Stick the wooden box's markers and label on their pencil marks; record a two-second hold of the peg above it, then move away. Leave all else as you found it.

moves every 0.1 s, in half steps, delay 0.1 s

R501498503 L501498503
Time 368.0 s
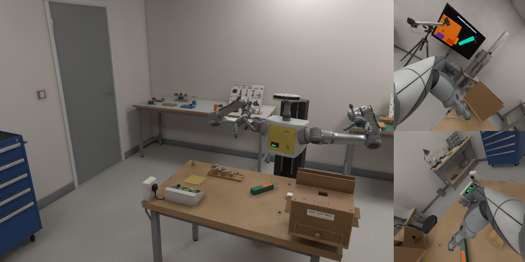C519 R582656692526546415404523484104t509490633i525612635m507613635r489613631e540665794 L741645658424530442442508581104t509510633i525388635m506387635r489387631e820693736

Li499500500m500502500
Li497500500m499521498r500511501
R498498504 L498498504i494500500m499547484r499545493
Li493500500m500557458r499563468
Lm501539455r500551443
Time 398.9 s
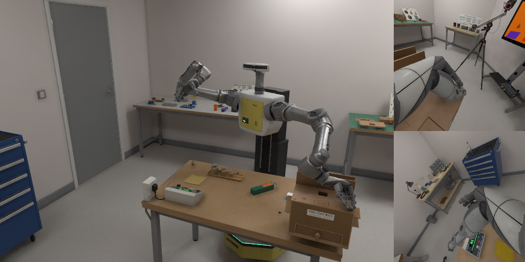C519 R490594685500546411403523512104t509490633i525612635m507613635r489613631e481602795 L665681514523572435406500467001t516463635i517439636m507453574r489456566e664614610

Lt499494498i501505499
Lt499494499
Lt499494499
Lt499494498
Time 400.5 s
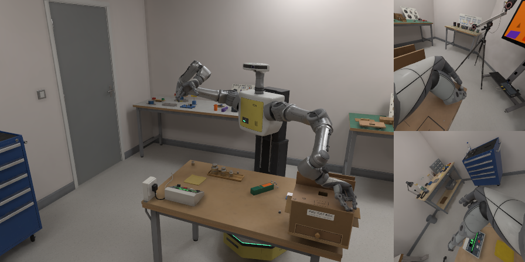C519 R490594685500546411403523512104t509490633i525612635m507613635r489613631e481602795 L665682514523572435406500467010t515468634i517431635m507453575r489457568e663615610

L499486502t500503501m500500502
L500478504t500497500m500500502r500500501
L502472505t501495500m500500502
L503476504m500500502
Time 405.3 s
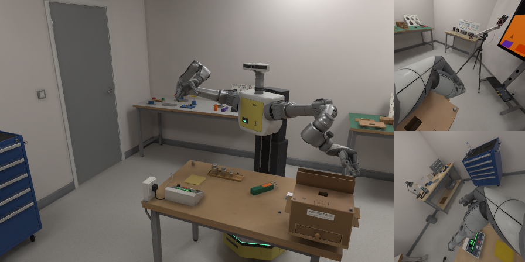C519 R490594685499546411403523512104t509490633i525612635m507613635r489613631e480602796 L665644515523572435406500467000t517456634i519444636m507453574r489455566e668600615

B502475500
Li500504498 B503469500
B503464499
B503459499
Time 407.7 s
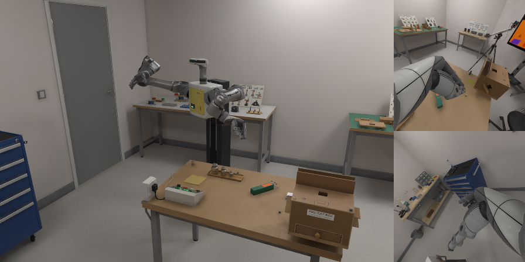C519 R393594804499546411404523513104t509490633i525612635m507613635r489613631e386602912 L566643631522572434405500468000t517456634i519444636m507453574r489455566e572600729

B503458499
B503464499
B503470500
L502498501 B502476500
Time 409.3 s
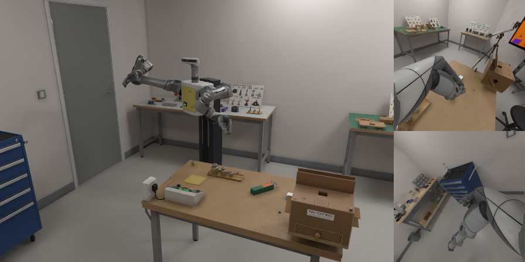C519 R377594823498546411404523513104t509490633i525612635m507613635r489613631e369602934 L550643650522572434405500468000t517456634i519444636m507453574r489455566e555600750

L518510567
L527522588
L527536595
L526548594500498500500
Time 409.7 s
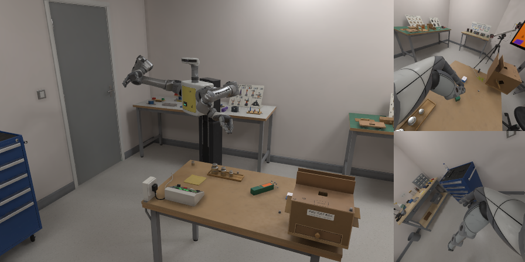C519 R377594823499546411404523513104t509490633i525612635m507613635r489613631e369602934 L554647665522571434405500468000t517456634i519444636m507453574r489455566e567599756

L523554590
L524560589
L523564586
L524566584502498501500
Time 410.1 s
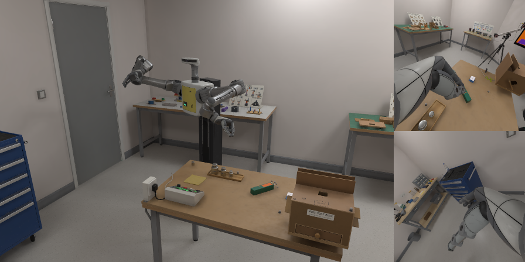C519 R377594823499546411404523513104t509490633i525612635m507613635r489613631e369602933 L559660684523571433405500468000t517456634i519444636m507453574r489455566e580597763

L524568582
L522572581
L521574578
L520576575
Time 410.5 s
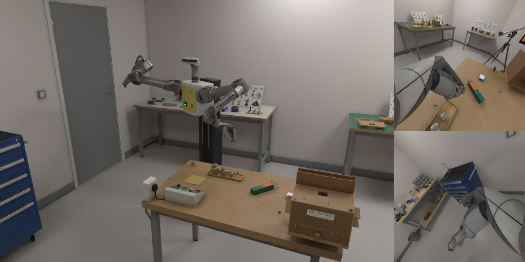C519 R377594823499546411404523513104t509490633i525612635m507613635r489613631e369602933 L564675701523570433405500468000t517456634i519444636m507453574r489455566e585597767

L519578572500498500500
L519580570
L517582569
L517584564
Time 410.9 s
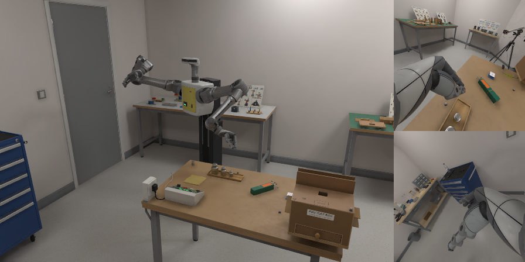C519 R377594823499546411404523513104t509490633i525612635m507613635r489613631e369602933 L568694716524570432406500467000t517456634i519444636m507453574r489455566e583598765

L516586562
L515588556e450542459
L513590551e445550456
L509582537500500500500e443558459
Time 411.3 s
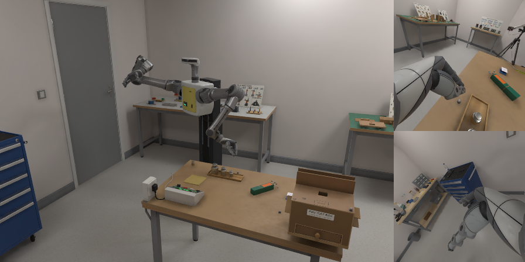C519 R377594823498546411404523513104t509490633i525612635m507613635r489613631e369602933 L571714729523570432406500467000t517456634i519444636m507453574r489455566e575606758

L509576530e454558468
L504560518e464550478
L503542511502498501500e474534486
L502520505
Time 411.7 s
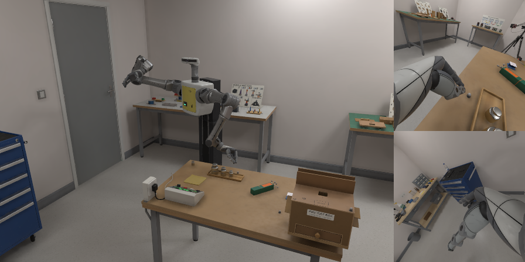C519 R377594823499546411404523513104t509490633i525612635m507613635r489613631e369602933 L573729734524569432406500467000t517456634i519444636m507453574r489455566e564618750

hold
hold
hold
L505506491t500497498i500502499
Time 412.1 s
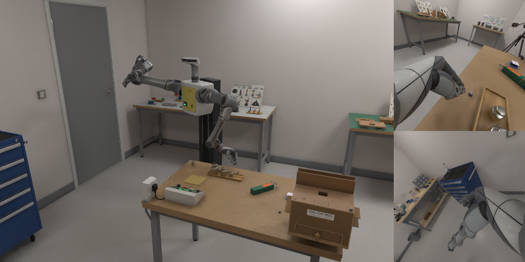C519 R377594823498546411404523513104t509490633i525612635m507613635r489613631e369602933 L573731734524570433406500466000t517456634i519444636m507453574r489455566e563621749

L509516480t500502499i500498500m500500501r500501501
L511520476t498510500i498489501m500500504r500501504
L510518478t498515501i498484501m499500506r500501505
L511518481i498487500
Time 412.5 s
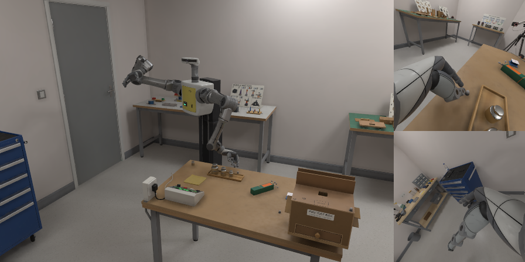C519 R377594823499546411404523513104t509490633i525612635m507613635r489613631e369602933 L575735729524570433406500466001t516463633i518437636m507453577r489456568e562623749

L510518482m500500502
L508518486t500501500
L507516488
L504514489
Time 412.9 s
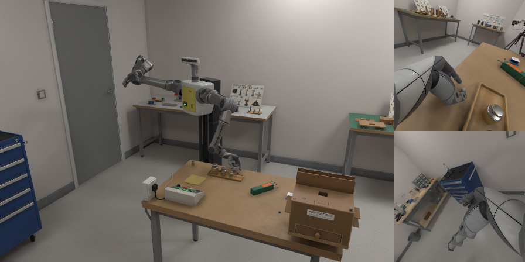C519 R377594823498546411404523513104t509490633i525612635m507613635r489613631e369602933 L577740725524570433406500466015t515471634i517427636m507453580r489457571e560626748

L502512492t500499500
hold
hold
hold
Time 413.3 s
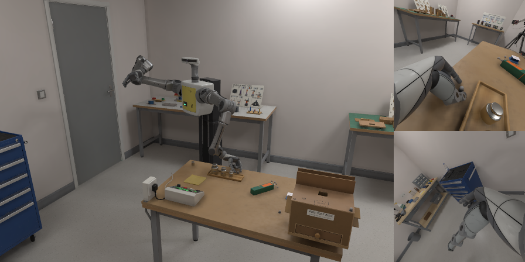C519 R377594823499546411404523513104t509490633i525612635m507613635r489613631e369602933 L577742723524570433406500466014t515470634i517427636m507453580r489457571e559628748

L502498501
Lt501496500i500504500
L502498501
Li500504500
Lt500497500i500504500
